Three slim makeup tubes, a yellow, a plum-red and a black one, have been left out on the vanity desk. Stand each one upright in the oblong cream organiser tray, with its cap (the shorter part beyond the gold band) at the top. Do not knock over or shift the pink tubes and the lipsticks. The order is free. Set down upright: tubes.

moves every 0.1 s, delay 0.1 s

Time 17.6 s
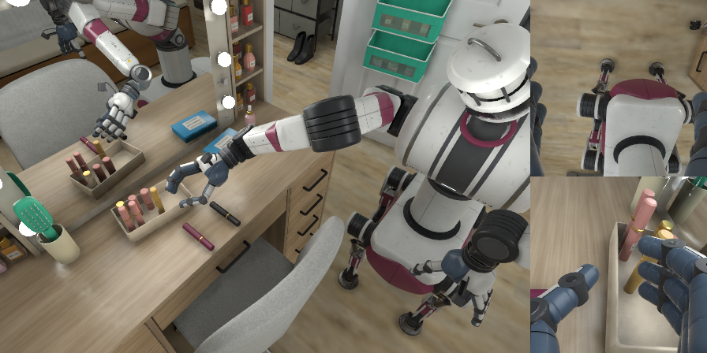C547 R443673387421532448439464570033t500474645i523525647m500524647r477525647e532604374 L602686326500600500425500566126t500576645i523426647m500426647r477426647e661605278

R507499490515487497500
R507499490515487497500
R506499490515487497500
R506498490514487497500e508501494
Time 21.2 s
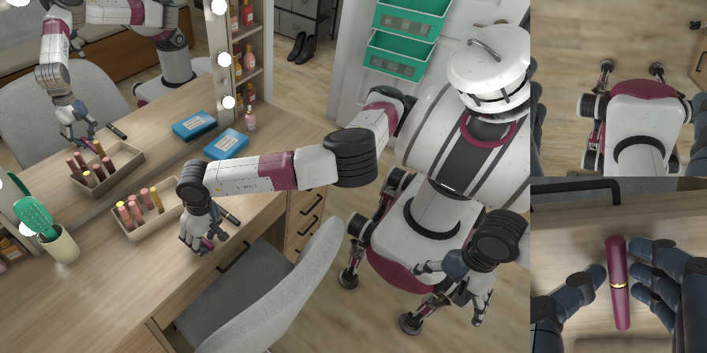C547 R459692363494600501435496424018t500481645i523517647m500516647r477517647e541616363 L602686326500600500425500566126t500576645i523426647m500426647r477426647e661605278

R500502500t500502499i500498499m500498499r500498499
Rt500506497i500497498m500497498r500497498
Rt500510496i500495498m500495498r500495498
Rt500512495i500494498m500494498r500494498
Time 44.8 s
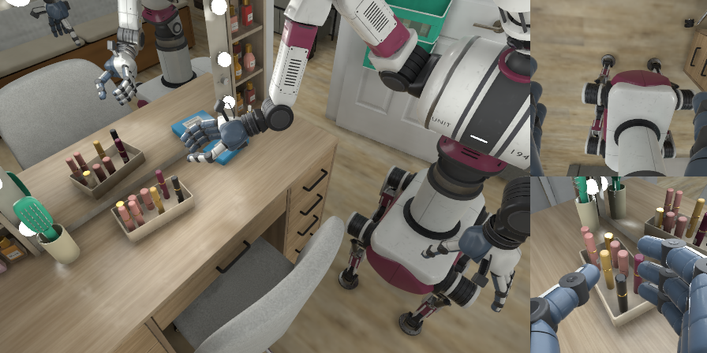C547 R453647402408532477476499597032t500474645i523525647m500524647r477524647e532555434 L602665326500600500425500566126t500576645i523426647m500426647r477426647e668575294

hold
hold
hold
hold
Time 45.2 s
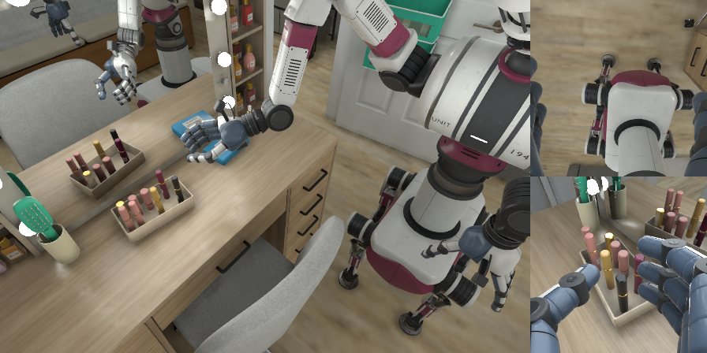C547 R453647402408532477476499597032t500474645i523525647m500524647r477524647e532555434 L602665326500600500425500566126t500576645i523426647m500426647r477426647e668575294

hold
hold
hold
hold
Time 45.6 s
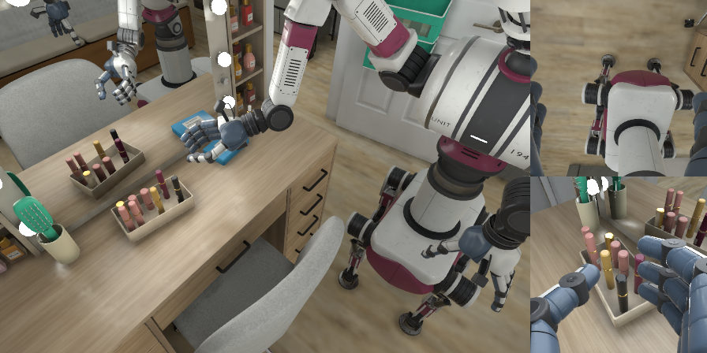C547 R453647402408532477476499597032t500474645i523525647m500524647r477524647e532555434 L602665326500600500425500566126t500576645i523426647m500426647r477426647e668575294

done
